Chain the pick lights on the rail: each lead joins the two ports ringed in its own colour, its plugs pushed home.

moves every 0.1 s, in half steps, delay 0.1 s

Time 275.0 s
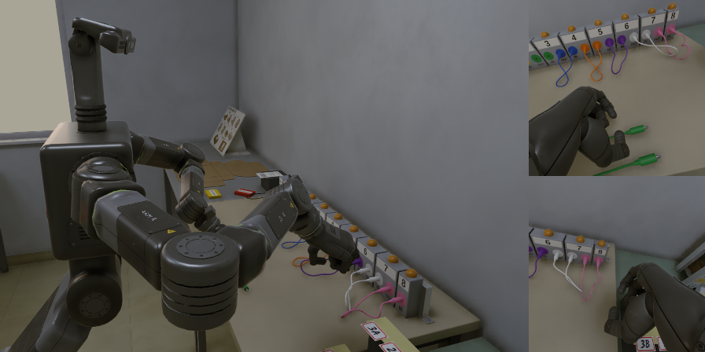C518 R538614448500595532600500499012t518527606i517566608m506543574r490540566l478539559e480569360 L483651506519589459410500457012t518472606i518434607m507457574r490460566l479461560e433594591

L496524491498510499500
hold
hold
hold
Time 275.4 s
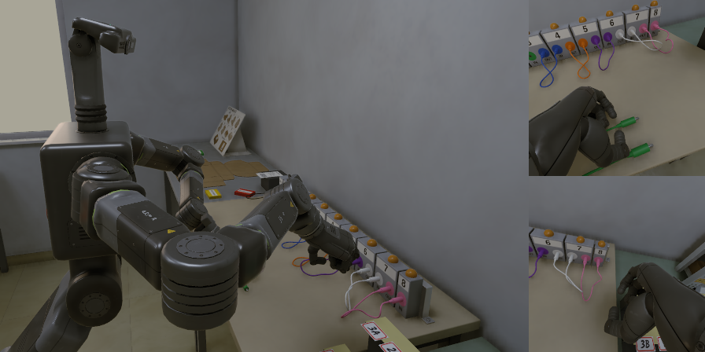C518 R538614448500595532600500499012t518527606i517566608m506543574r490540566l478539559e480569360 L483655504517588457407500464012t518472606i518434607m507457574r490460566l479461560e432596590

L508512502498498499500t500498500i500502500
L513526501497496501500t500499500i500501500
L513536501t500496499i500503499m500500499r500500499l500500499e504514489
L511534502500498500500t500498500i500500501m500500501r500500501l500499500
L506528501t500498499i500503499m499500500r499500500
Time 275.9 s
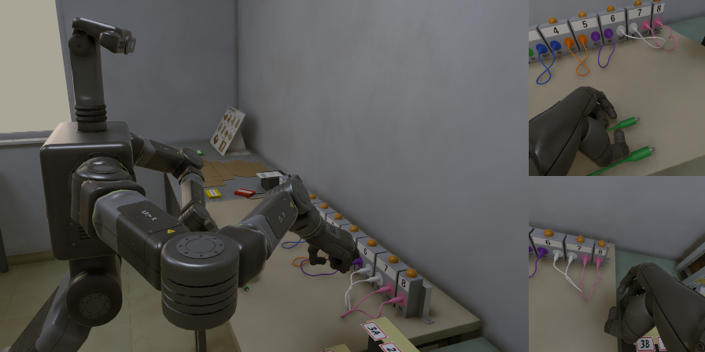C518 R538614448500595532600500499012t518527606i517566608m506543574r490540566l478539559e480569360 L485660504518588456407499462010t518471606i518436607m507457574r490460565l479461559e432598589

L502518501t500500501i500501501m500500501r500500501l500500501
L499508502t500499500i500502499
Lt500497499i501504499m500500498r500500498l500500498
Lt500493497i501507497m500500497r500500497l501500497
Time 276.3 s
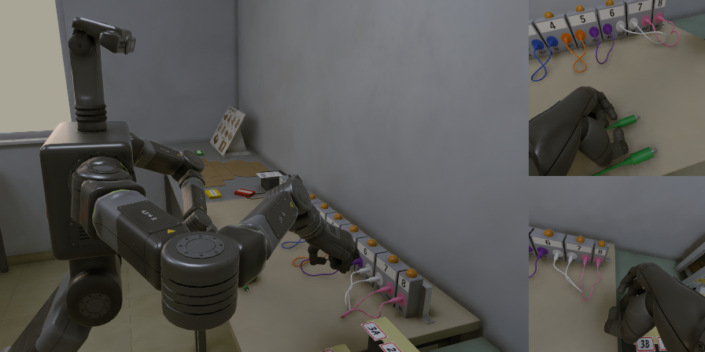C518 R537614448500595532600500499012t518527606i517566608m506543574r490540566l478539559e480569360 L486663504518588456408500462007t518469606i518438607m507457574r490460566l478461560e433600588

Lm500500497r500500497
Lt500496500i500502500m500500497r500500497l501499497
Lt500501502i500499502m500500497r500500497
Lt499504502i499498502m500500497r500500497l500500498
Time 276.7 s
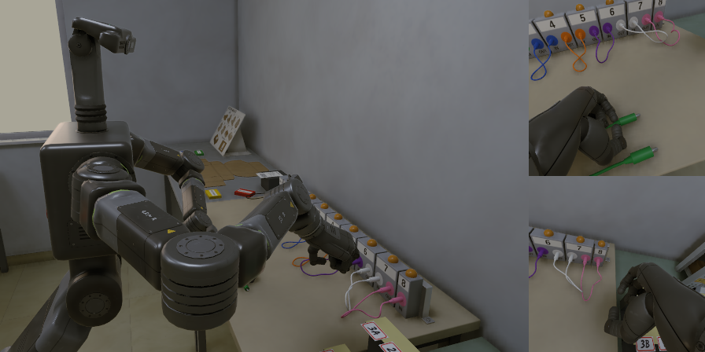C518 R538614448500595532600500499012t518527606i517566608m506543574r490540566l478539559e480569360 L486664504518588456408500462000t518462603i519443605m507457570r490460563l479460556e433600588

Lt500501501i500500501r500499498l500500498
Lt500496499i500504499m500499498r500499498
Lt500494498i501505498m500499497r500499498l500499498
Li501505498r500499498
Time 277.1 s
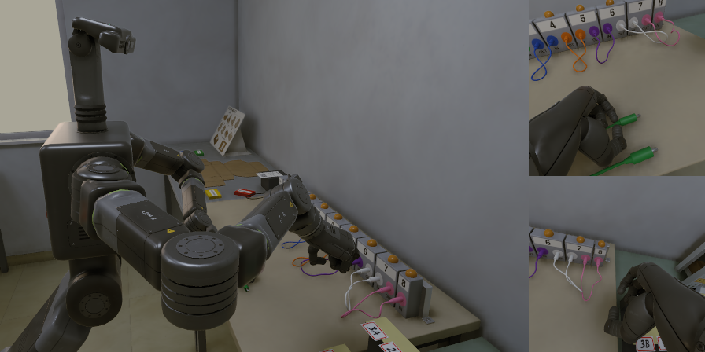C518 R537614448500595532600500499012t518527606i517566608m506543574r490540566l478539559e480569360 L486664504518588456408500462000t518463604i519444606m507456567r490459560l479460554e432600588

Lt500495498m500499497l500499498
L499498502r499499498
L501486503i501505498
L502466508500498500500t500495498r500499499
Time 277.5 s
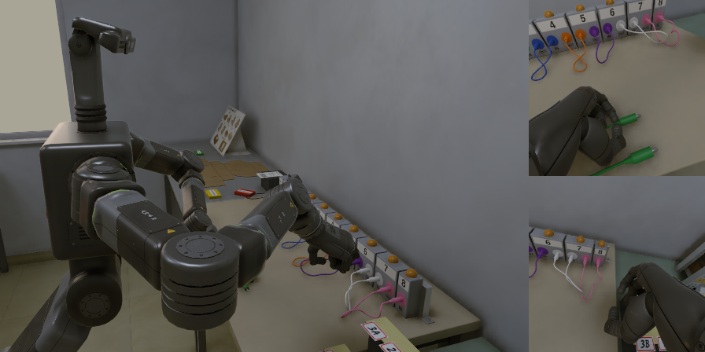C518 R537614448500595532600500499012t518527606i517566608m506543574r490540566l478539559e480569360 L486664504518588456408500462000t518462604i519444606m507455563r490458557l478459552e433600588

L505438519499494502500t500497499i500503499r500499499e503462518
L507418532498486503500t500499500i500502500e502448524
L514406558498470508500m500500501r500500501e495442527
L522404581496452511500t500498500l500500501e489442531
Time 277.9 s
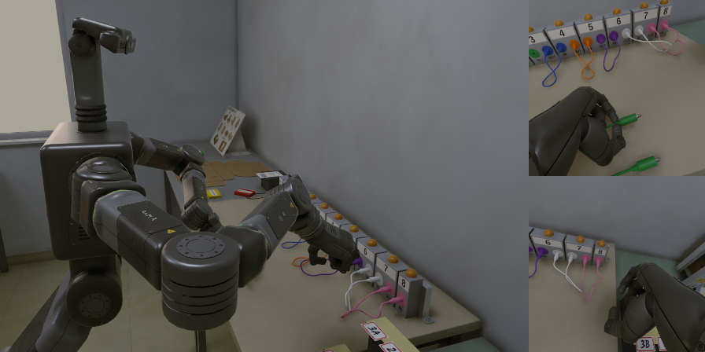C518 R538614448500595532600500499012t518527606i517566608m506543574r490540566l478539559e480569360 L487654507519588457409499458000t518462605i519445607m507455563r490457556l478459551e433594591

L529418604493440515500t500497499i500503499e481446531
L533438616491432515500t501496498i501504498e476456528
L537460625489430514500t501495498i501505498m500500499r500499499l500500499e474464524
L542476628487428513500i501504498
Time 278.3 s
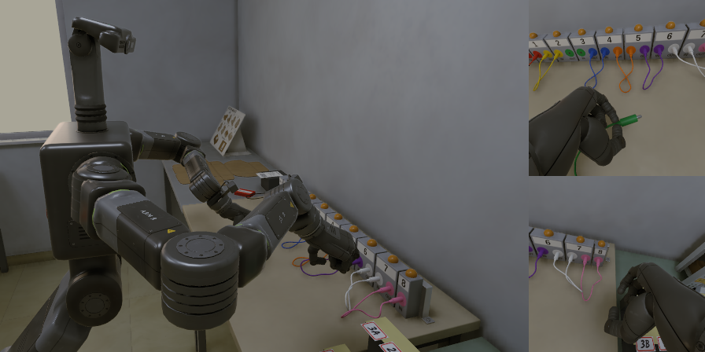C518 R538614448500595532600500499012t518527606i517566608m506543574r490540566l478539559e480568360 L492638525526588461431489429000t518462606i519445607m507455564r490458557l478459552e429584597

L547492631486428512500t500496499i500503499
L551504626485430510500l501500500
L554520623484432507500t500497499m500500501r500501501l501500501
L561530620484432507500e511506493
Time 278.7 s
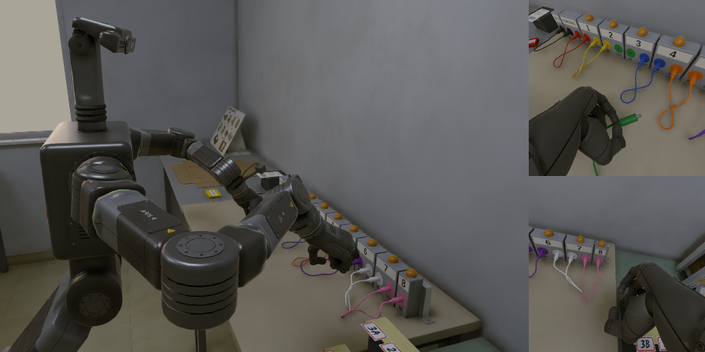C518 R538614448500595532600500499012t518527606i517566608m506543574r490540566l478539559e480569360 L501636550536587468473477407000t518462606i519445608m507455563r490457556l478459551e425581600

L568542613484436504500m500501502e526512483
L575550601486440501500t501496498i501504498e539520474
L572558583488450500500t501495497i501505497m500500499r499500499e543528467
L566556561491462499500t501494497i501506497l500500499e549528462
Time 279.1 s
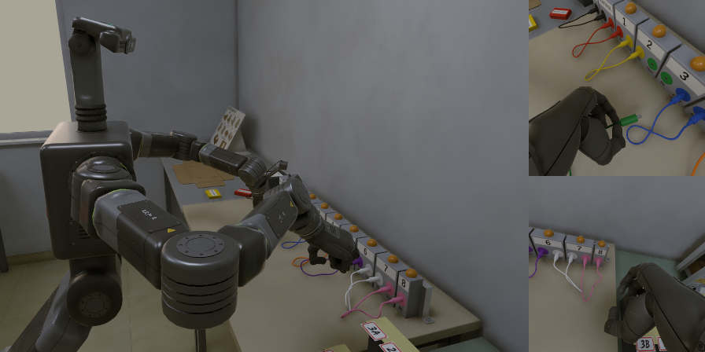C518 R538614448500595532600500499012t518527606i517566608m506543574r490540566l478539559e480569360 L515644573546586476515466407000t518462606i519445608m507456565r490458557l478459552e428583597

L554546539497480498500t501493497r500499499
L540534522t501493496i502507496
L520518510t501492496
L508506502500500500500t501493496i501507496r500500499
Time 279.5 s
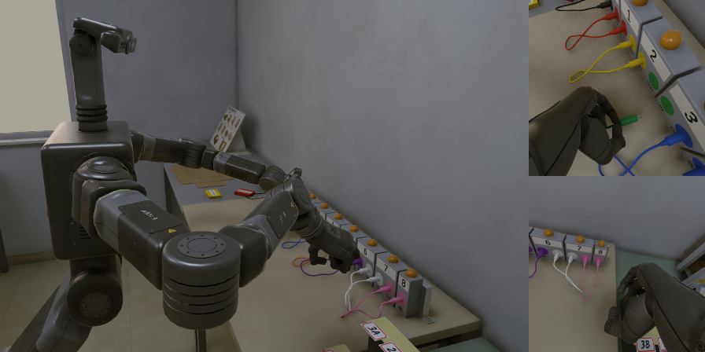C518 R538614448500595532600500499012t518527606i517566608m506543574r490540566l478539559e480569360 L526653582549585480531462413000t518461606i519445608m507455563r490457556l478459551e436588591

Lt500496498i499504498
Lt500497498i499503498r499500500
Lm500500501r500500501l500500501
hold
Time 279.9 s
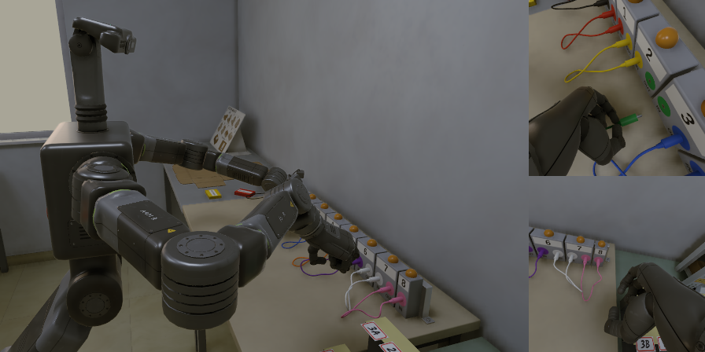C518 R538614448500595532600500499012t518527606i517566608m506543574r490540566l478539559e480569360 L527654583549585480531462413000t517462606i519445608m507455563r490457556l478459551e437588590

Lr500501501l501500501
L505494503501498503500
L521490508499494506500
L532488510498494508500
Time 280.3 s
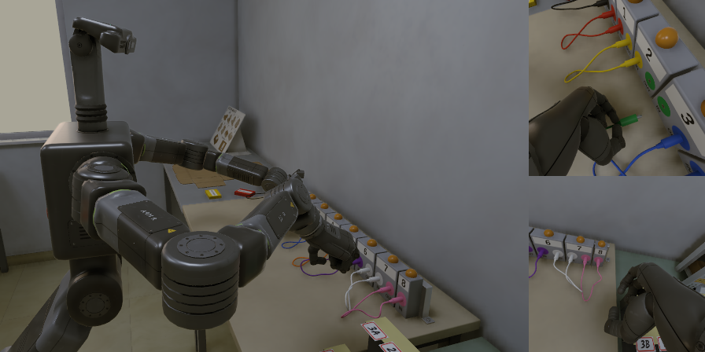C518 R538614448500595532600500499012t518527606i517566608m506543574r490540566l478539559e480569360 L528654583549585481531462413000t517462606i519445607m507455564r490458557l478459552e438588590

L535492512
L529496510
L521498508
L513498505
